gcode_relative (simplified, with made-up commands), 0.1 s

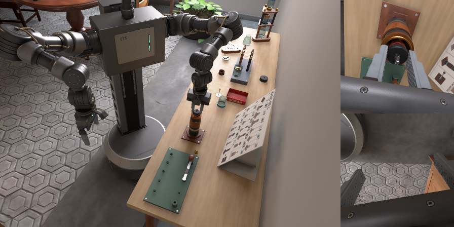R 458 -358 961, 0 0 -100, 83 -56 0, 110. L 513 162 909, 0 0 -100, 74 67 0, 31. Base. Camera 1209 -407 1764, -61 36 -70, 48 88 3

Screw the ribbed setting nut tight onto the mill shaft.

T2 G91 G1 X0.0 Y0.0 Z0.0 A0.0 B0.0 C-12.7 S21.8
